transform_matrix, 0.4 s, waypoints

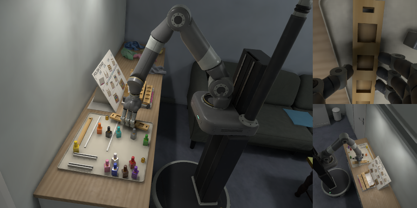R 491 -116 827, 5 1 -100, 40 92 3, 40, tips 0 -33 175, 30 31 178, 0 31 178, -30 31 178. Base. Camera 558 920 1687, -16 -81 -57, -99 10 13
matrix: -0.917 0.397 0.046 0.491 0.398 0.917 0.011 -0.116 -0.037 0.029 -0.999 0.827; gripper: 0.040; thumb: 0.000 -0.033 0.175; index: 0.030 0.031 0.178; middle: 0.000 0.031 0.178; ring: -0.030 0.031 0.178
base: 0.000 0.000 0.000

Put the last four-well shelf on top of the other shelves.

matrix: -0.895 0.443 0.050 0.491 0.444 0.896 0.008 -0.122 -0.041 0.029 -0.999 0.924; gripper: 0.025; thumb: 0.000 -0.009 0.167; index: 0.030 0.017 0.174; middle: 0.000 0.017 0.174; ring: -0.030 0.016 0.174
